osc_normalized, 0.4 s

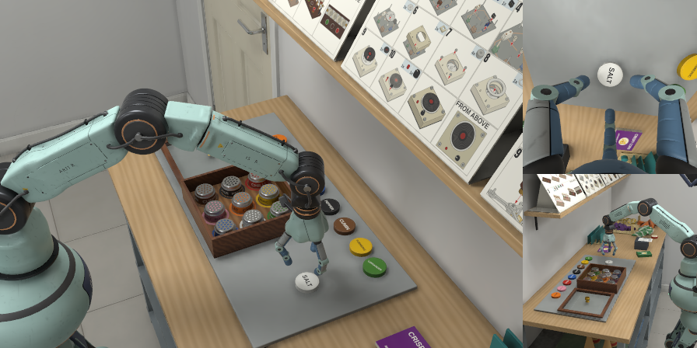R 582 -261 960, 0 1 -100, 94 -34 0, 67, tips 0 -41 147, 36 21 147, -36 21 147. Base. Camera 123 -1206 2052, 28 73 -62, 92 -39 -5

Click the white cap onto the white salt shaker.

[-0.002, -0.002, -0.231, 0.000, 0.000, 0.000, 0.08, 0.000, 0.000, 0.000, -0.006, -0.009, -0.006, 0.000, 0.000, 0.000, 0.000, 0.000, 0.000]
